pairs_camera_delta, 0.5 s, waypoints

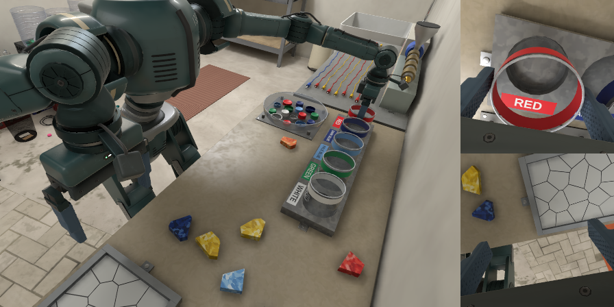R -171 74 407, -7 77 64, -52 52 -68, 110. L 478 -144 1008, -7 77 63, -52 51 -68, 94. Base. Camera 585, 7 -77 -64

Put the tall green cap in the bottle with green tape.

R: position x=+0 y=+0 z=+0 rotation rx=-0.1 ry=+0.5 rz=+0.2 | L: position x=-46 y=-66 z=-17 rotation rx=+0.4 ry=+0.0 rz=+0.1 grip=-40 | base forward=+0 left=+0 turn_left=+0.0
